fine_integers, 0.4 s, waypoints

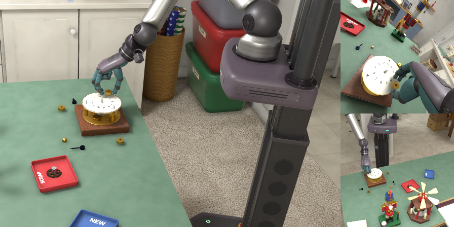R 516 -56 99, 0 0 -100, 97 24 0, 29, tips 15 25 124, 24 69 125, 6 69 125, -10 40 66, -22 40 59. Base. Camera 260 1416 977, 2 -84 -54, -99 -9 11
51617,-5588,9898,19370,24724,-87,2887,1512,2502,12401,2391,6857,12499,563,6920,12459,-1025,4023,6613,-2168,3952,5938,0,0,0

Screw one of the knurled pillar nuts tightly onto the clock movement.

51664,-5957,9868,4671,31107,-8,2259,1512,2901,12401,2391,6457,12499,663,6520,12459,-1029,4095,6605,-2146,3954,5950,-92,-12,-2
